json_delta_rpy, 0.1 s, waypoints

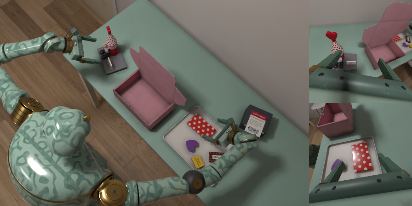R 628 -343 86, 1 73 -68, 100 -3 -2, 101. L 507 290 235, 67 -47 -58, -58 -81 -1, 110. Base. Camera 122 -410 1439, 29 25 -93, 67 -75 1

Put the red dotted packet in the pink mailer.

{"right": {"position": {"x": 1.0, "y": -1.5, "z": -0.1}, "rotation": {"roll": 0.1, "pitch": 0.2, "yaw": -0.1}}, "left": {"position": {"x": -0.3, "y": -0.6, "z": 0.6}, "rotation": {"roll": -0.6, "pitch": 0.1, "yaw": -0.3}}, "base": {"forward": -0.1, "left": 0.0, "turn_left": 0.0}}
